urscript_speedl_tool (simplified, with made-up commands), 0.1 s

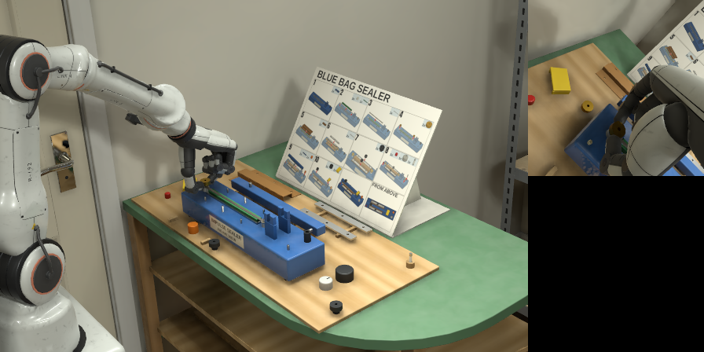R -182 883 1747, 1 100 1, 61 -2 79, 8, tips 24 45 154, 25 86 157, 9 64 91, -14 60 80, -31 59 73. Base. Camera 960, -2 44 90, 100 5 0

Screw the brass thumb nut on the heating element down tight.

speedl(in_tool([0.000, 0.000, 0.000, 0.00, 0.00, 0.00]), a=5)
rq_move(228)
set_thumb([-0.036, 0.000, 0.000])
set_index([0.034, -0.004, 0.000])
set_middle([0.000, -0.005, 0.014])
set_ring([0.000, 0.000, 0.000])
set_little([0.003, -0.001, 0.010])
set_base([0.000, 0.000, 0.00])
